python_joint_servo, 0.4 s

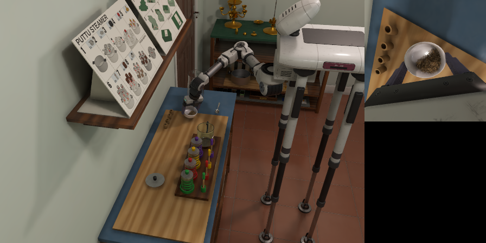R joints 64 100 -106 119 76 -69 110, 709 -72 850, 23 -10 -97, -76 -64 -12, 94. Torso joints 648. Base. Camera 353 1681 2113, 18 -78 -60, -98 -21 -2
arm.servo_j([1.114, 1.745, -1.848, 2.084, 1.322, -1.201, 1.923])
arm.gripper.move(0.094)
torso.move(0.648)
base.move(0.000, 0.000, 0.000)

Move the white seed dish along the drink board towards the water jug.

arm.servo_j([1.082, 1.694, -1.842, 1.902, 1.594, -1.254, 1.337])
arm.gripper.move(0.086)
